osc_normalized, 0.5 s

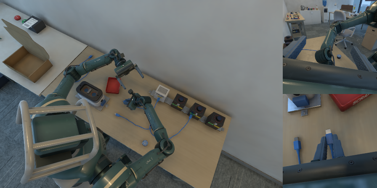R 429 111 844, -22 63 -74, 95 33 0, 15. L 470 82 1115, -22 -97 -7, -95 23 -20, 110. Base. Camera 140 -248 1889, 35 28 -89, 69 -72 5

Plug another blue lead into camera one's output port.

[0.409, -0.458, 0.330, -0.002, -0.006, -0.449, 1.00, 0.000, 0.000, 0.000, 0.000, 0.000, 0.000, -1.00, 0.000, 0.000, 0.000]
